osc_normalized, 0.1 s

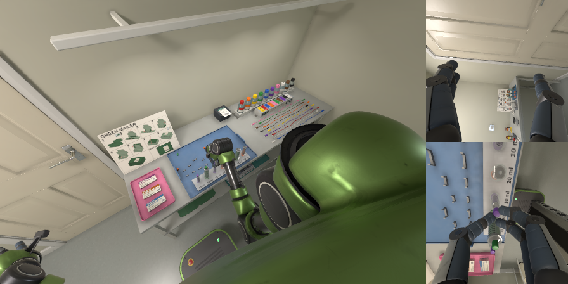R 454 -284 143, -7 -1 -100, -98 -18 7, 1, tips 0 -11 145, 12 11 146, -12 4 144. L 467 483 388, 83 56 0, 0 0 -100, 126, tips 0 75 145, 12 -74 147, -12 -74 147. Base. Head -33 52. Camera 95 -41 899, 52 -34 -78, -55 -84 0

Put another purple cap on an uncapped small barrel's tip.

[0.001, 0.001, -0.002, -0.015, 0.003, 0.000, 1.00, 0.000, 0.000, 0.000, 0.000, 0.000, 0.000, 0.000, 0.000, 0.000, 0.000, 0.000, 0.000, 0.000, 0.000, 0.000, -1.00, 0.000, 0.000, 0.000, 0.000, 0.000, 0.000, 0.000, 0.000, 0.000, 0.000, 0.000, 0.000, 0.000, 0.000]
